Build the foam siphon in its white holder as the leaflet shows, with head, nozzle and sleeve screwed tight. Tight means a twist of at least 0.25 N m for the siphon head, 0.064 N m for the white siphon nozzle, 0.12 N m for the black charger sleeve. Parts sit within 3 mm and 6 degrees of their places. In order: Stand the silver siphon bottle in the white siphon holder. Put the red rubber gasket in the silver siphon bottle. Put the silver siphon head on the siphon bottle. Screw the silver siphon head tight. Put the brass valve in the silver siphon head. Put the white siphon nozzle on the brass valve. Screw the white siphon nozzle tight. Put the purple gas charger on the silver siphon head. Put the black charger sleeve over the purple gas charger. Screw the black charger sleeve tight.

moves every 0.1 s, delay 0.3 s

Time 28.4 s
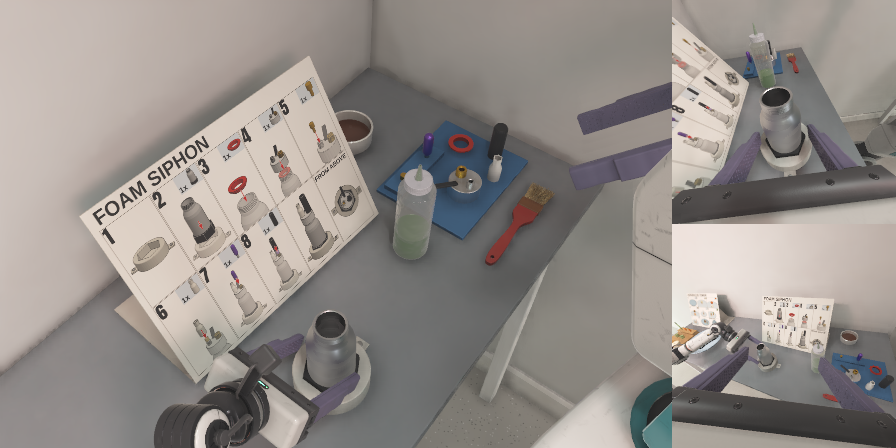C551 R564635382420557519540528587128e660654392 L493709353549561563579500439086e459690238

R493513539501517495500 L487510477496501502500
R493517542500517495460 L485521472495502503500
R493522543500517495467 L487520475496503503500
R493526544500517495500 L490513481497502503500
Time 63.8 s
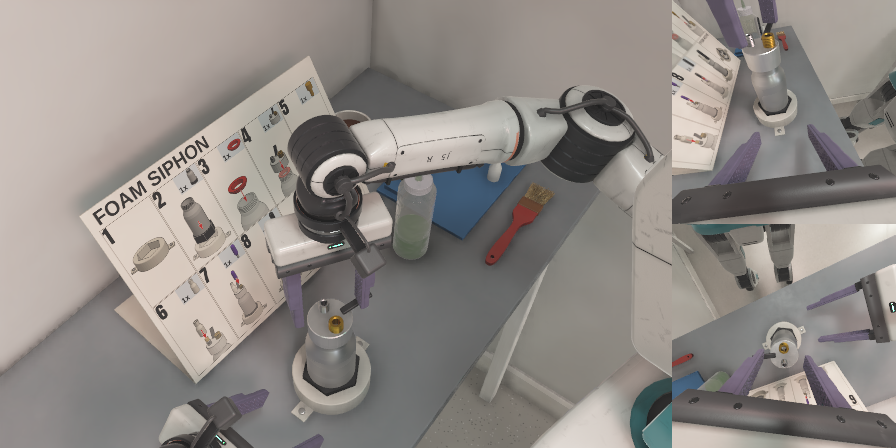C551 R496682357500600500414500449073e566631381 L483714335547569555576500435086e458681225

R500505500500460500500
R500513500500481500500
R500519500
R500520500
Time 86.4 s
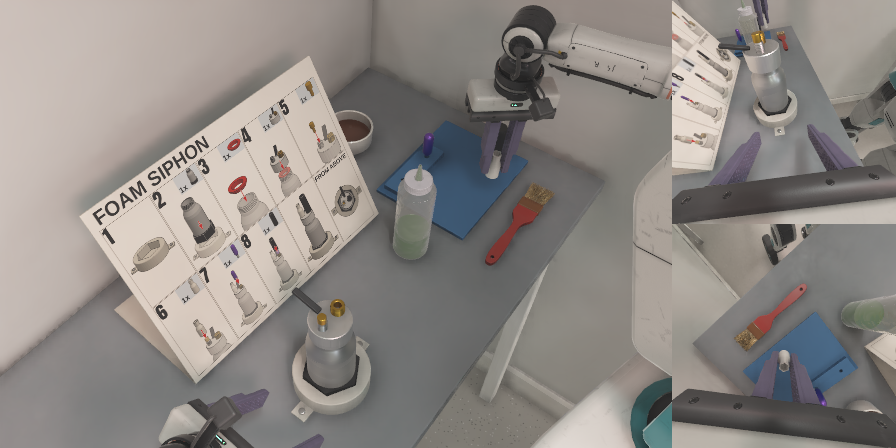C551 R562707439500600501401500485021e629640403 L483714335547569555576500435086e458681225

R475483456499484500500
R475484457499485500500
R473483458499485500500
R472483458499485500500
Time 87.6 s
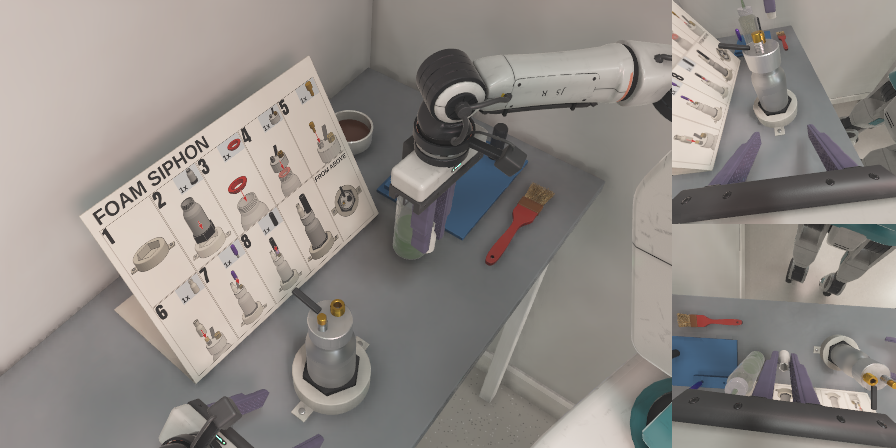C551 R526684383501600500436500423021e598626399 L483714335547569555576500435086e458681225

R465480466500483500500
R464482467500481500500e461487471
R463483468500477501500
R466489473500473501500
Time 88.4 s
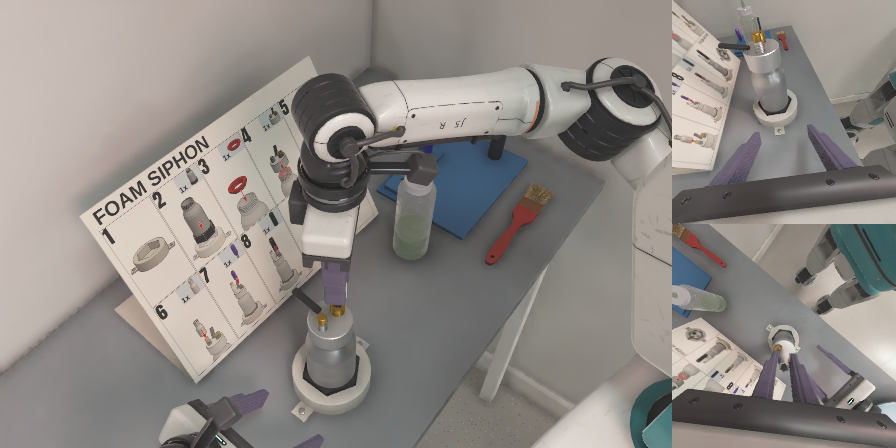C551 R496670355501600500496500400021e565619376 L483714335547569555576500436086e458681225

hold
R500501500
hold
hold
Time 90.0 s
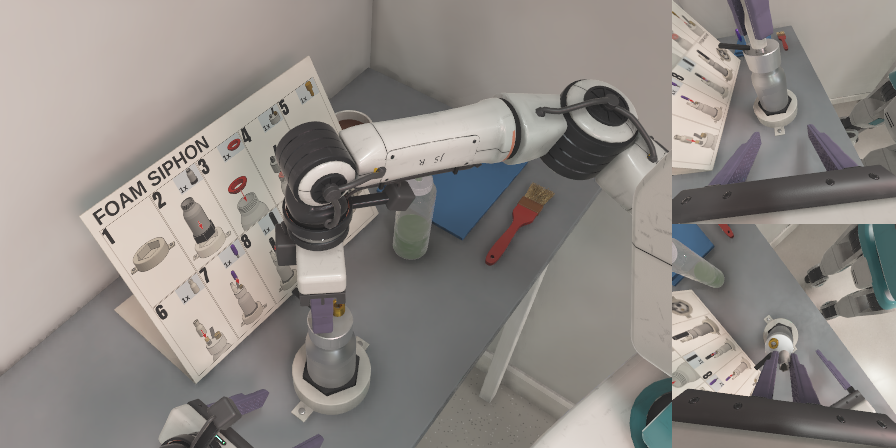C551 R494681354500600500507500400021e564625378 L483714335547569555576500436086e458681225

R500501500500546500500
R500501500500553500500
R500501499500554500500
R500501499500554500500
R500501499500554500500e503491498
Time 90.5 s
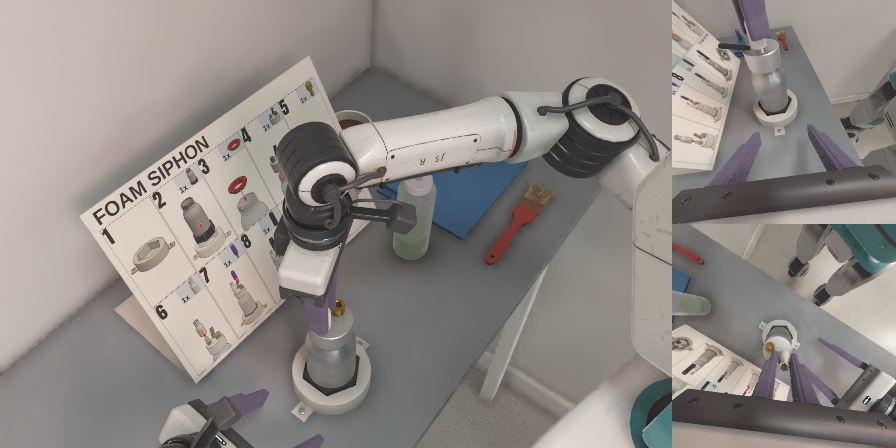C551 R494681354500600500454500411021e565624378 L483714335547569555576500435086e458681225

R500501500499554500500
R500501500499554500500
R500501499500554500500
R500501499500554500500
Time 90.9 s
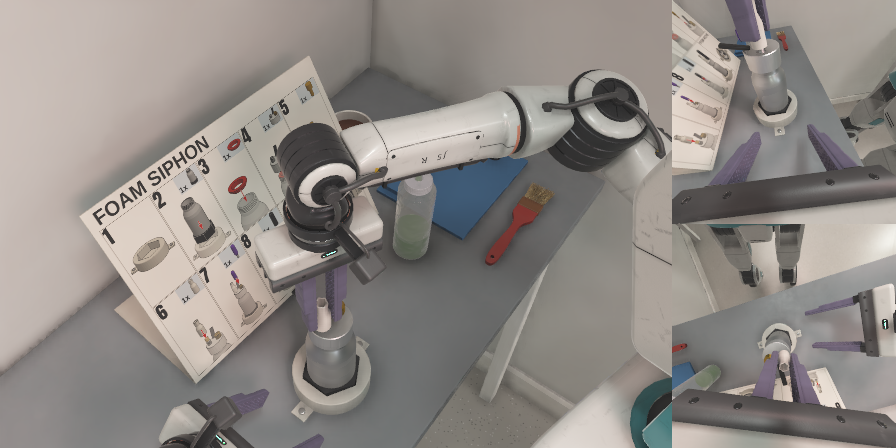C551 R494681354500600500403500475021e565621377 L483714335547569555576500435086e458681225

R500501499499553500500
R500501500499553500500e501491496
R499501500500554500500
R499501499500554500500
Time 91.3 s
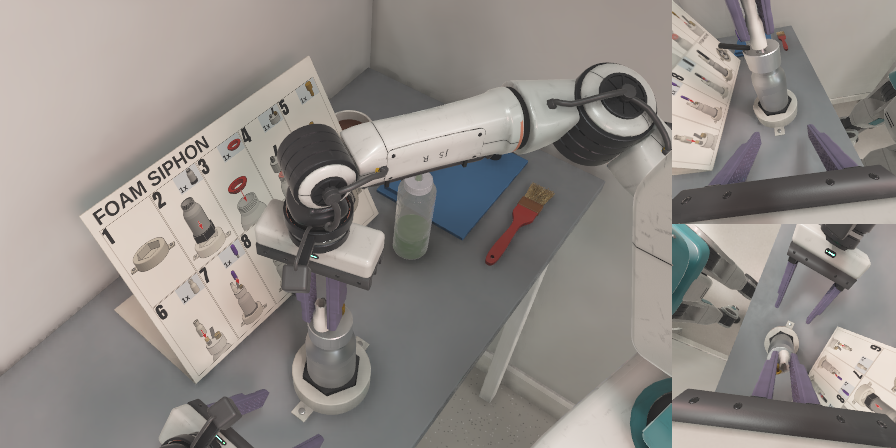C551 R494681354500600500416500555021e566618376 L483714335547569555576500435086e458681225

R500501500500554500500
R500501500499554500500
R500501500500554500500e501489493
R499501500500554500500
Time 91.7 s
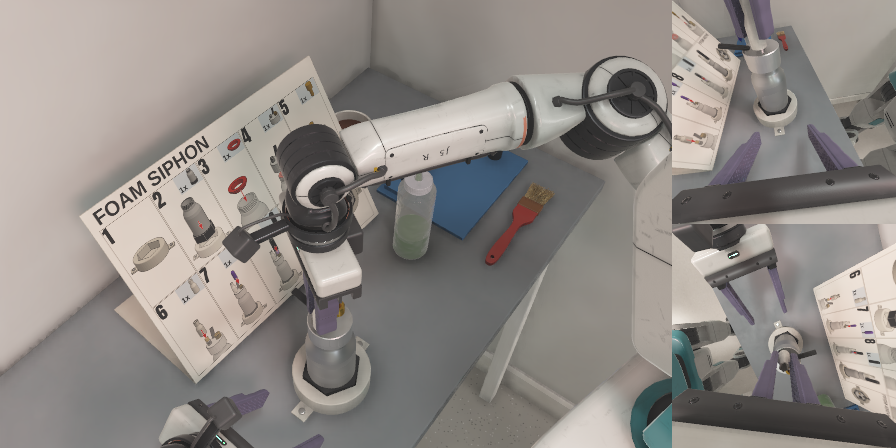C551 R494681354500600501485499599021e566614373 L483714335547569555576500435086e458681225

R499501500500554500500
R500501500500554500500
R500501500500554500500
R500502500500554500500
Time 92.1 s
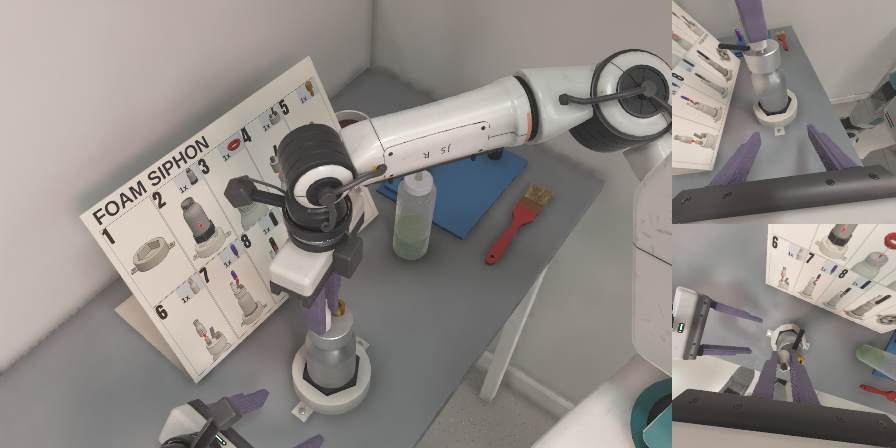C551 R494681354500600500563500578021e567609371 L483714335547569555576500435086e458681225

R500502500500554500500e500489489
R500502500500554500500
R500502500500553500500
R500502500500553500500
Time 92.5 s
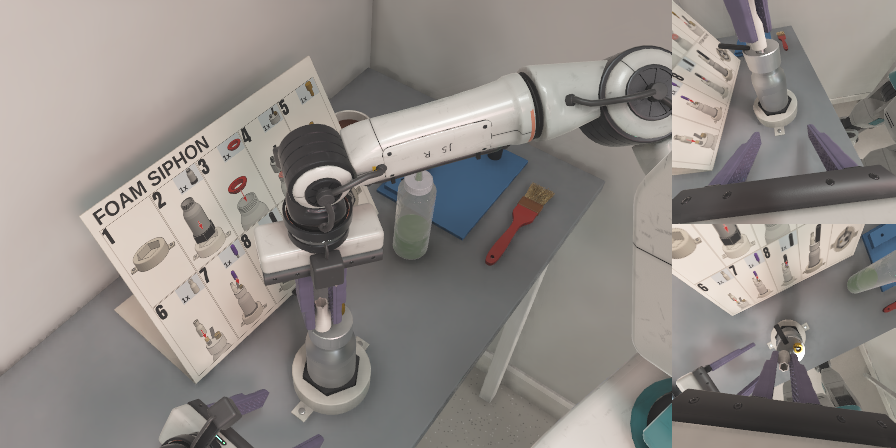C551 R494681354500600500600500505021e567605367 L483714335547569555576500435086e458681225

R500502500500554500500
R500502500500550500514
R500502500500531500511
hold
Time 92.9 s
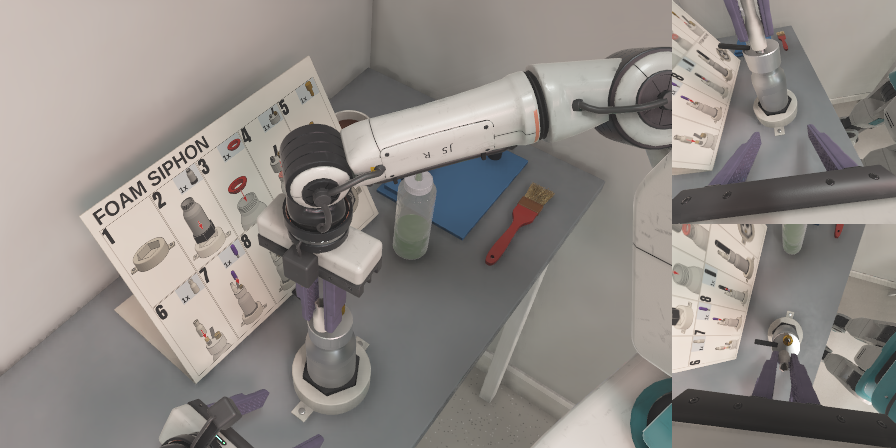C551 R494681354500600500571500429021e567600362 L483714335547569555576500435086e458681225

hold
R500500500500496500500
R500499500500477500500
R500499500500456500500
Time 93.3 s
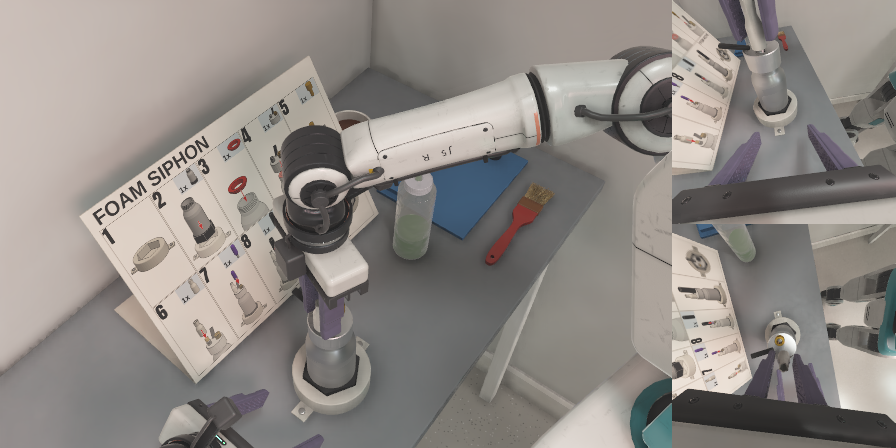C551 R494682354500600500549500413032e567599360 L483714335547569555576500435086e458681225

R500499500500447500500
R500499500500446500500e500508509
R500499500500446500500
R500500500500446500500
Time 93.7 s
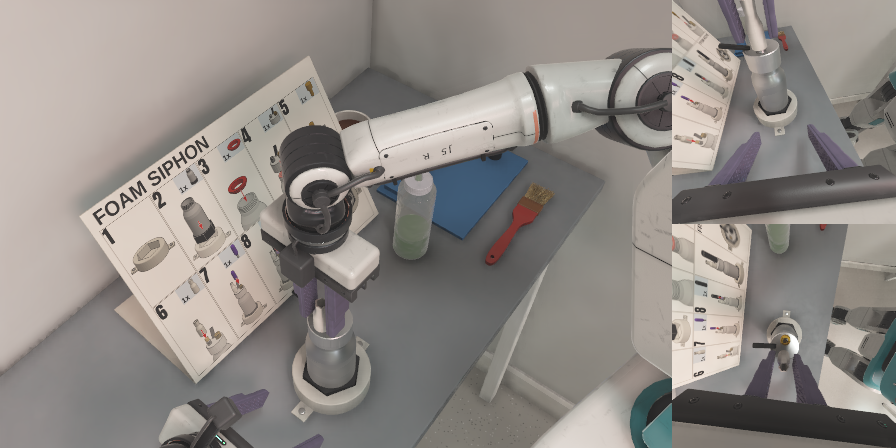C551 R494682354500600500588500452032e567602364 L483714335547569555576500436086e458681225

R500500501500447500500
R500500501500447500500
R499500500500446501500
R500500500500446501500
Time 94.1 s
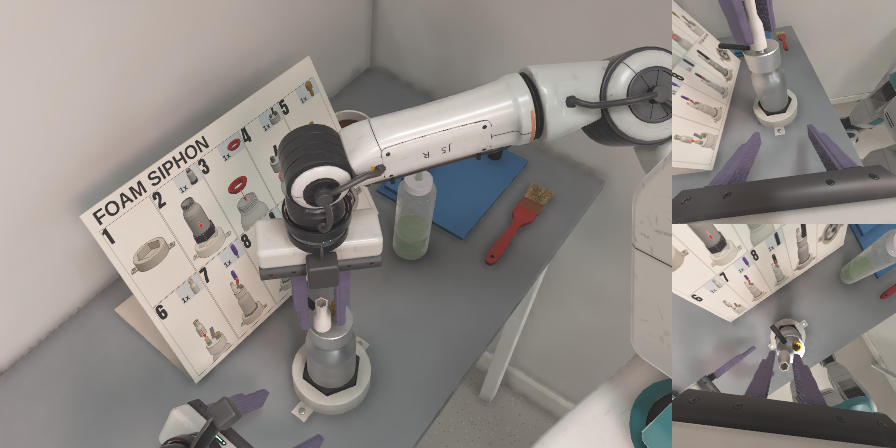C551 R494681354500600500594500533032e567607368 L483714335547569555576500436086e458681225

R500500500500446500500
R500500500500446500500e498507505
R500500500500446500500
R500500499500446500500
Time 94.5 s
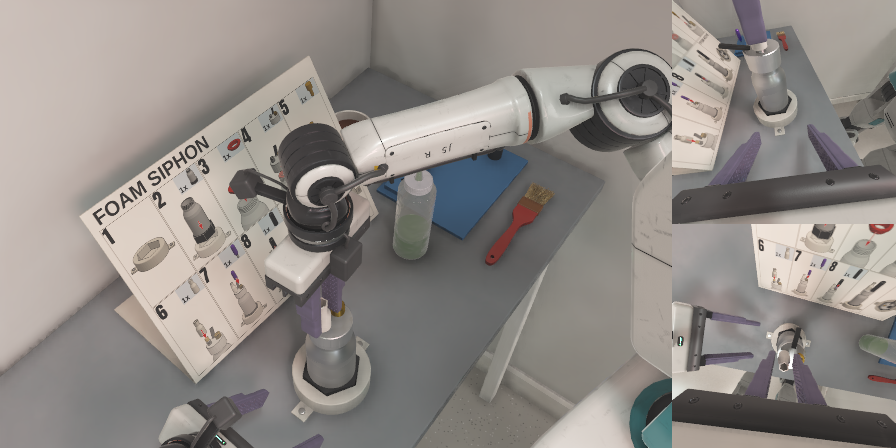C551 R494681354500600500539500592032e567611372 L483714335547569555576500436086e458681225

R500501500500447500500
R500501500500447500500
R500500500500446500500
R500500500500446500500
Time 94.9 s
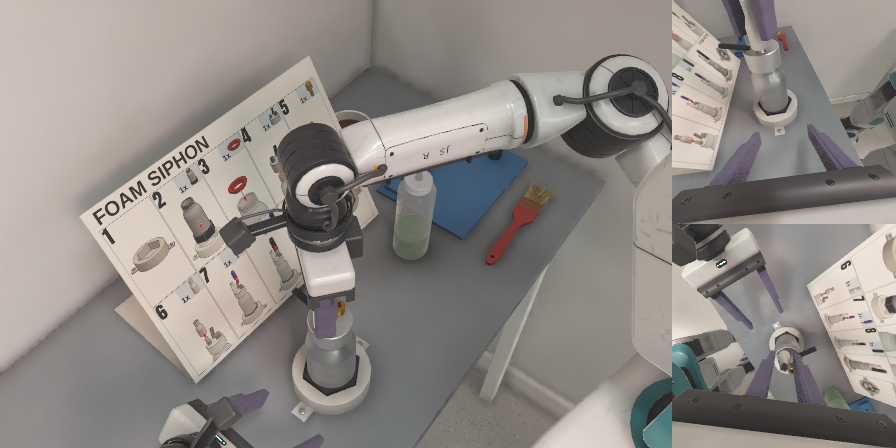C551 R494681354500600500458500591032e566615375 L483714335547569555576500435086e458681225

R500500500500446500500
R500500500500446500500
R500500500500446500500e499504501
R500500500500446500500
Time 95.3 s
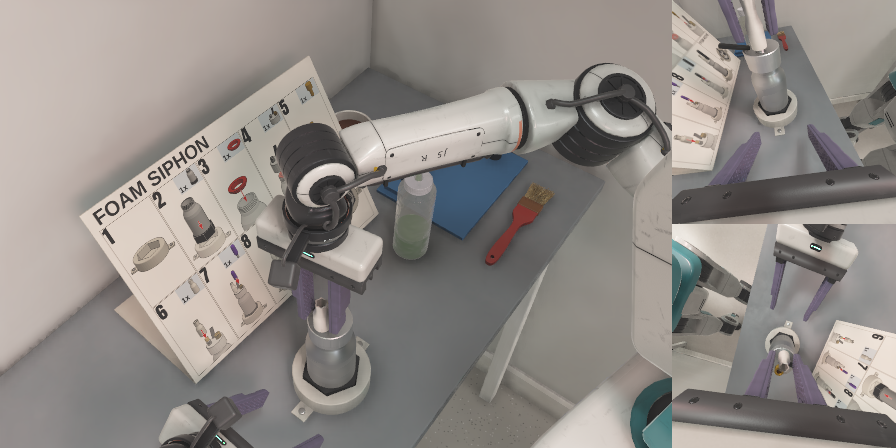C551 R494681354500600500404500529032e565620376 L483714335547569555576500436086e458681225

R500500500500446500500
R500500500500446500500
R500500500500446501500
R500500499500447501500
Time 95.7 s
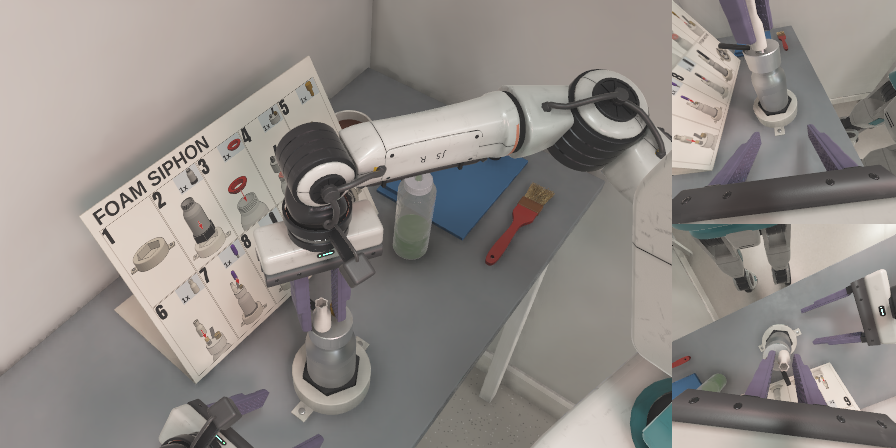C551 R494681354500600499414500449032e565622377 L483714335547569555576500435086e458681225

R500501500501447500500
R500500500501450500500
R500500500500469500500
R500500500500489500500
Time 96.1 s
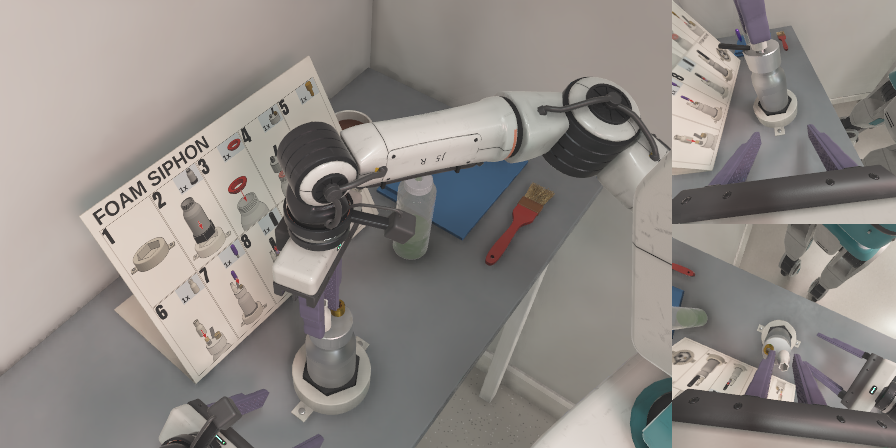C551 R494681354500600500480500402032e564625378 L483714335547569555576500435086e458681225

hold
R500500500
R500500500500501500483
hold
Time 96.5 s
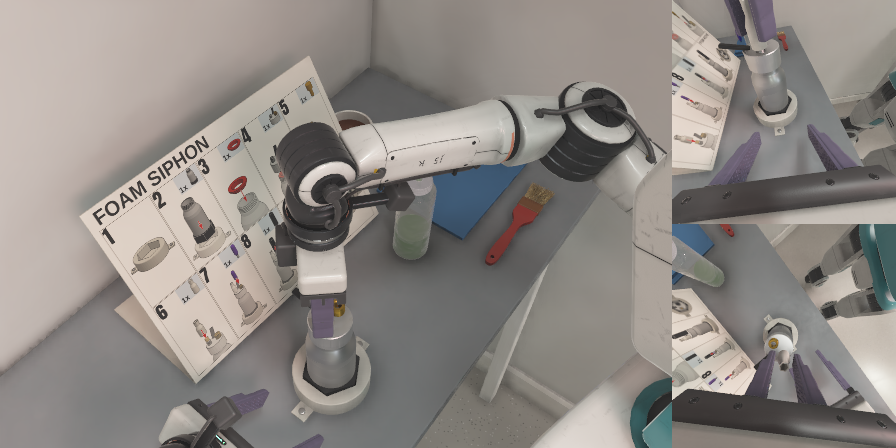C551 R494681354500600500508500400032e564626378 L483714335547569555576500435086e458681225

hold
hold
hold
hold
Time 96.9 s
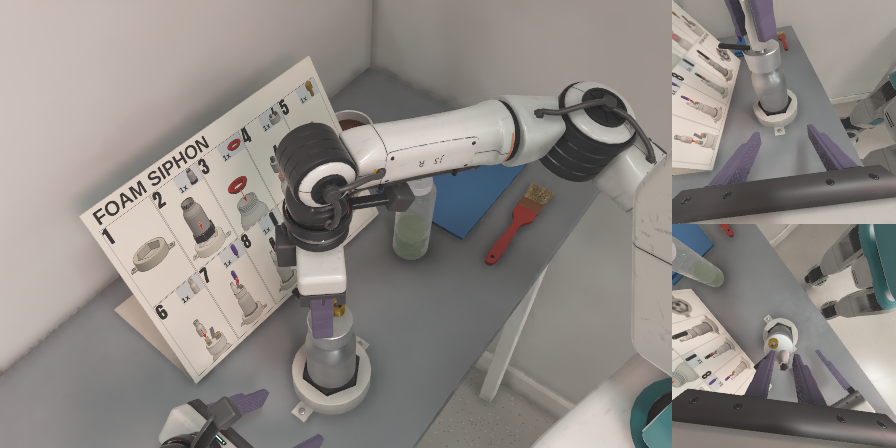C551 R494681354500600500507500400031e564626378 L483714335547569555576500435086e458681225

R500500500500504500500
R500500500500523500492
R500500500500543500500
R500500500500552499500e502490497
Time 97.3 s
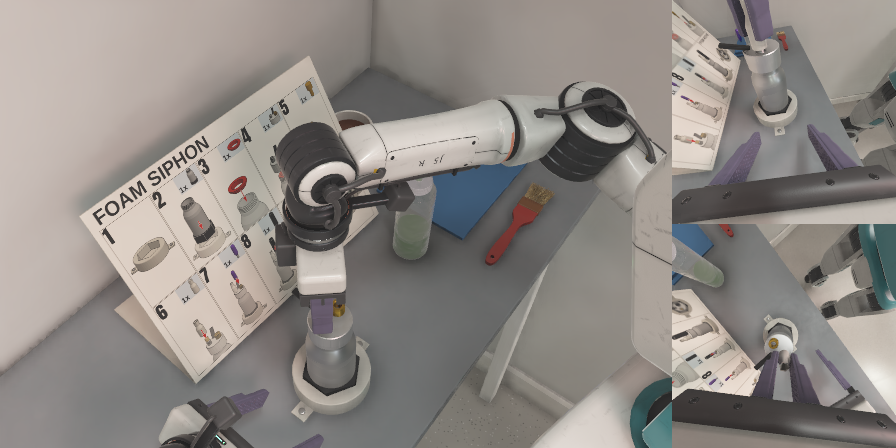C551 R494681354500600499505499400021e564626378 L483714335547569555576500435086e458681225

R500500500500554499500
R500500500500554500500
R500500500500554500500
R500500499500554500500
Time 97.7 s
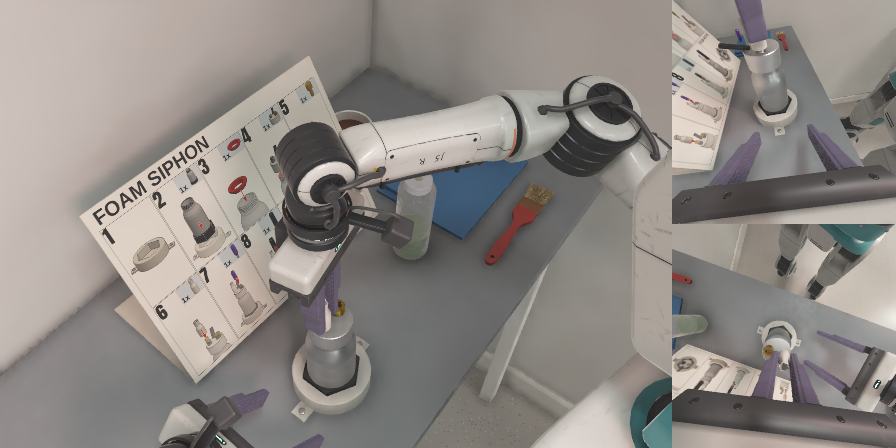C551 R494681354500600500436500423021e565623377 L483714335547569555576500435086e458681225

R500500499500554500500
R500500500500554500500
R500500500500554500500
R500500499500554500500
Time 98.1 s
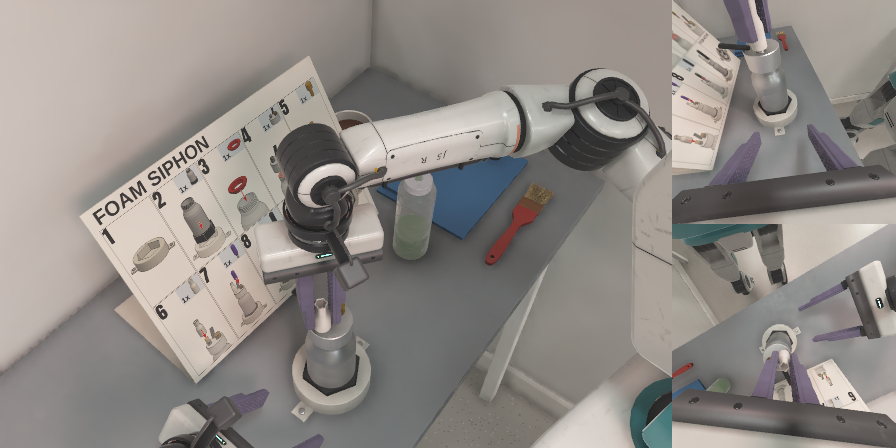C551 R494681354500600500400500496021e565620377 L483714335547569555576500435086e458681225

R500500499500554500500
R500500500499554500500e502490496
R500500500499553500500
R500500500500553500500
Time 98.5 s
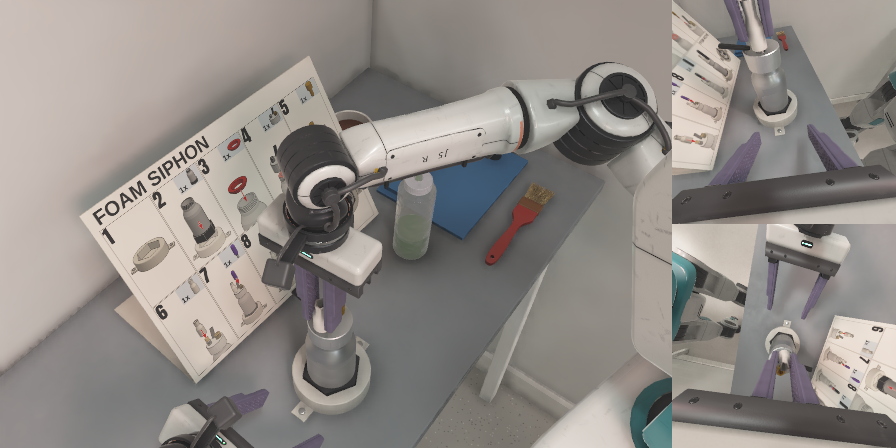C551 R494681354500600501430499571021e566617375 L483714335547569555576500435086e458681225

R499500499500554500500
R499500500500554500500
R500500500500554500500
R500500500500554500500e502488492
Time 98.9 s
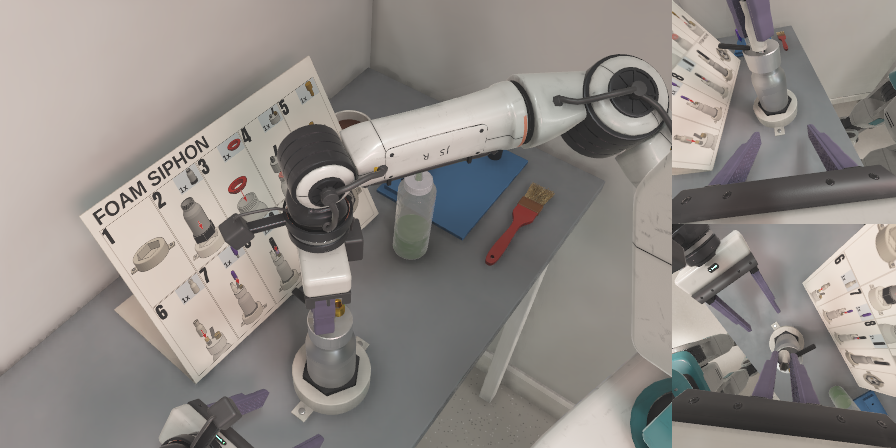C551 R494682354500600500506500600021e566613373 L483714335547569555576500435086e458681225

R500500500500554500500
R500500500500554500500
R500500500500554500500
R500500500500554500500
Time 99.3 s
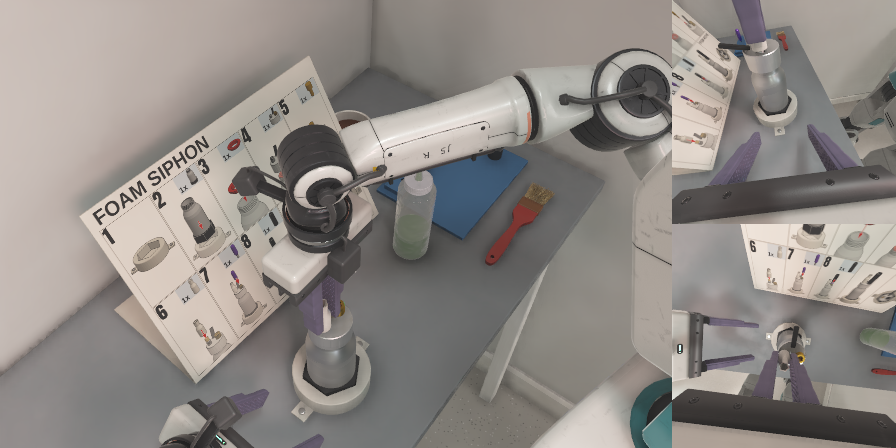C551 R494682354500600500578500563021e567608370 L483714335547569555576500435086e458681225

R500500500500554500500
R500501500500554500500
R500501500500554500500e499489486
R500501500500553499500
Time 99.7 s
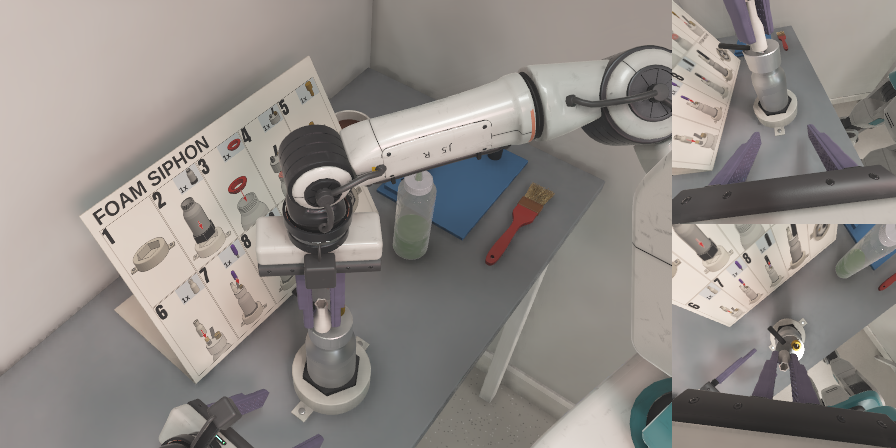C551 R494682354500600500599500484021e567604366 L483714335547569555576500435086e458681225

R500501500500549499515
R500501500500531500511
hold
hold
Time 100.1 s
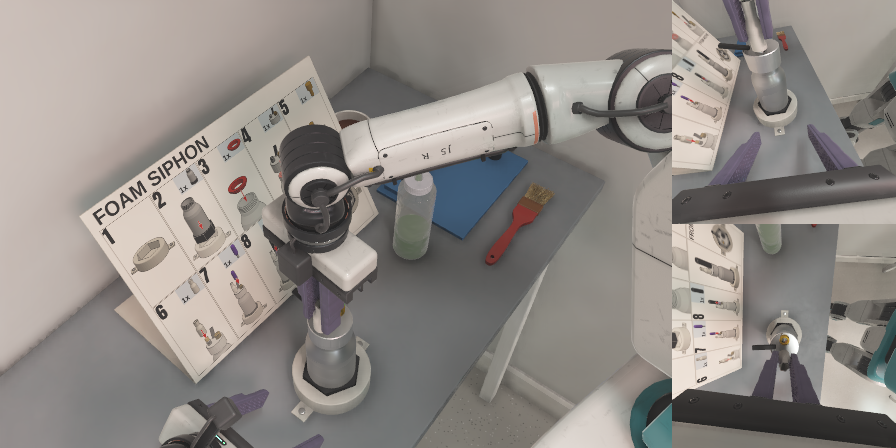C551 R494682354500600500557500418021e567600361 L483714335547569555576500435086e458681225

R500500500500496500500
R500499500500477500500
R501499500500456500500
R500500501500447500500
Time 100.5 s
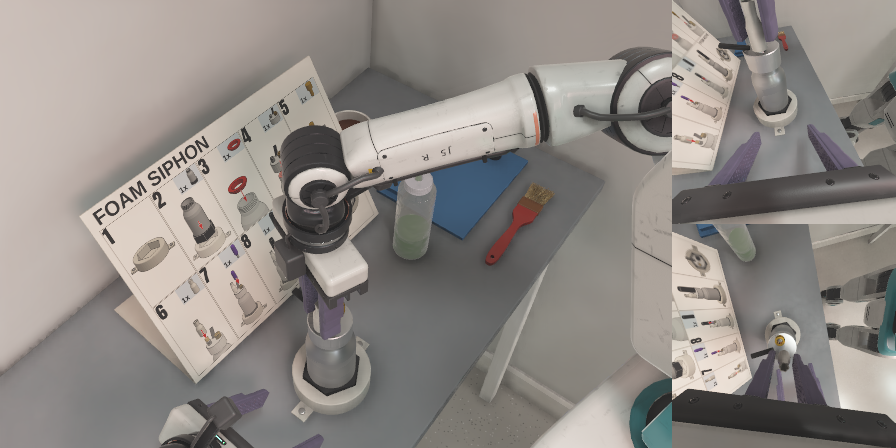C551 R494682354500600500551500414032e567600360 L483714335547569555576500435086e458681225

R500500500500446500500
R499500500500447500500
R500500500500447500500
R500500500500446501500
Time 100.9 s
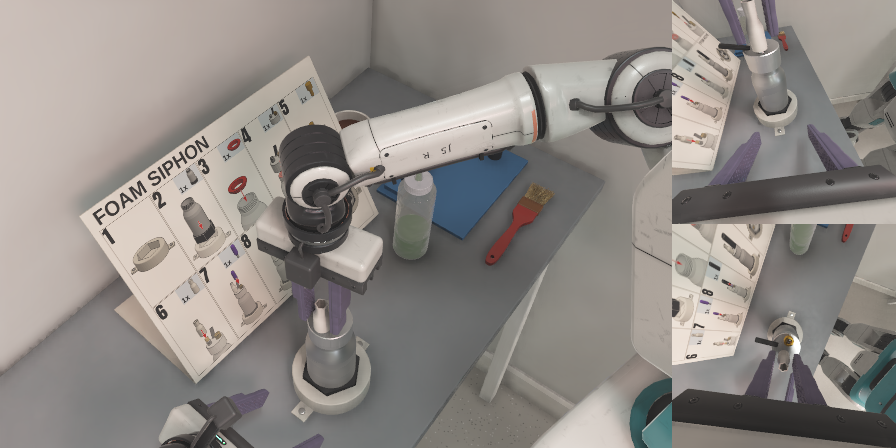C551 R494682354500600500596500472032e567604366 L483714335547569555576500436086e458681225

R500500500500446501500e500507508
R500500500501446500500
R500500500500446500500
R500500500500446500500
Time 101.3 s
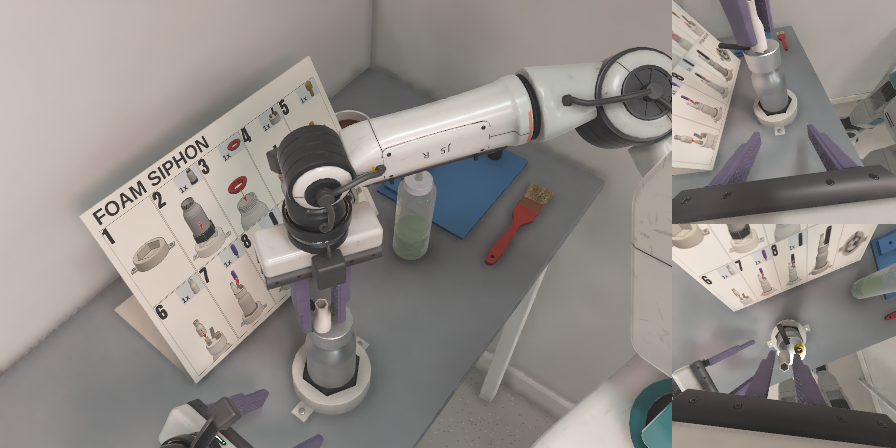C551 R494682354500600500586500552032e567608370 L483714335547569555576500435086e458681225

R500501500500446500500
R500501500500446500500
R500500501500447500500
R500500500500447500500
